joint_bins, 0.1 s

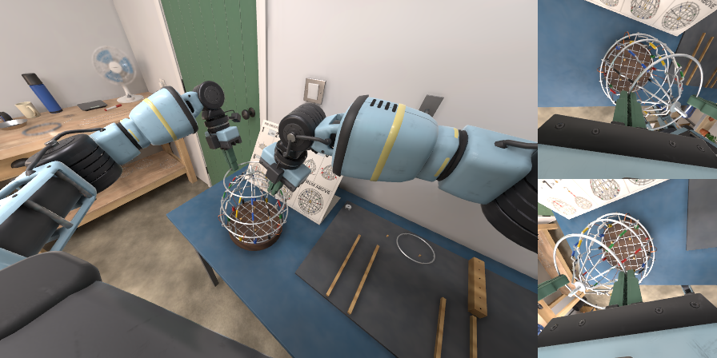R joints 121 1 -95 77 -81 69 -81, 506 125 247, 12 29 -95, -37 -87 -32, 3. L joints 106 42 -73 70 101 -100 8, 569 278 246, -12 -29 -95, -38 -87 32, 3. Torso joints 458. Base. Head 18 40. Camera 163 27 584, 73 24 -64, 31 -95 0

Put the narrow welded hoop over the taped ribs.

128 128 128 128 128 128 128 0 128 128 128 128 128 128 128 1 128 128 128 128 128 128
